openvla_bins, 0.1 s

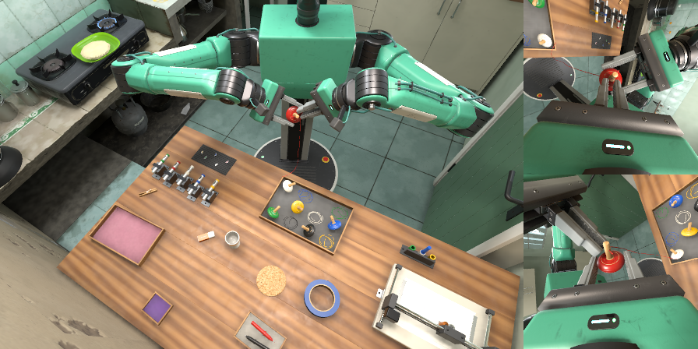R 93 -176 859, 83 24 50, -41 87 27, 48. L 118 -176 832, -64 10 76, -60 -69 -41, 10. Base. Camera 1035, -5 -52 -85

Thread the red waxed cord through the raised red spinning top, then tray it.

128 128 128 128 128 128 90 128 128 128 128 128 128 33 128 128 128
